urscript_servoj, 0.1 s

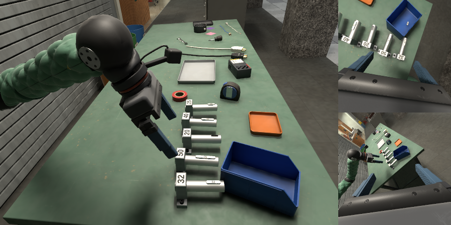R joints -10 48 47 144 -94 79 26, 493 -448 347, 75 45 -48, 26 -88 -40, 110. L joints 64 22 -64 109 -122 89 28, 741 -105 171, 29 -31 -91, -73 -68 0, 110. Torso joints 659. Camera 511 -354 454, 56 60 -57, 68 -73 -9
servoj([-0.1796, 0.8313, 0.8196, 2.5132, -1.6436, 1.3871, 0.4584]) # right
rq_move(0) # right
servoj([1.1094, 0.3817, -1.1162, 1.8973, -2.1324, 1.5578, 0.4876]) # left
rq_move(0) # left
set_torso([0.659])

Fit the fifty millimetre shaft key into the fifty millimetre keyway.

halt
